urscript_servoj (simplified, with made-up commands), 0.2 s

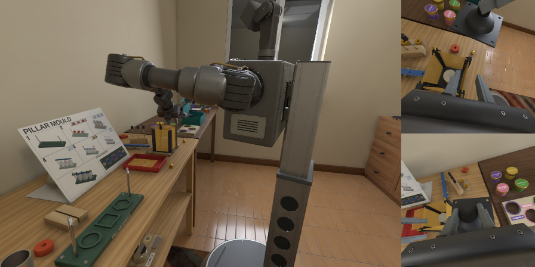R joints 107 46 -105 126 -56 -33 -34, 586 -215 1041, 70 23 -68, 30 -95 -1, 41. L joints 98 16 -105 104 -38 -7 -73, 534 -66 980, 21 -61 -76, -94 -34 1, 35. Torso joints 721. Base. Camera -135 827 1267, 46 -84 -30, -87 -49 2
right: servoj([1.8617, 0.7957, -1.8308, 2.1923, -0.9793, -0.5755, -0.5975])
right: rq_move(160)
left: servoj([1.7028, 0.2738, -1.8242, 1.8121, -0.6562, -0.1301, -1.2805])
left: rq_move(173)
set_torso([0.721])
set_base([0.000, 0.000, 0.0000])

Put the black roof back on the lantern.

right: servoj([1.8478, 0.7053, -1.8276, 2.2067, -0.9818, -0.6028, -0.5547])
right: rq_move(252)
left: servoj([1.8047, 0.3097, -1.8095, 1.9147, -0.7855, -0.0697, -1.0735])
set_torso([0.722])
set_base([0.000, 0.000, -0.0003])
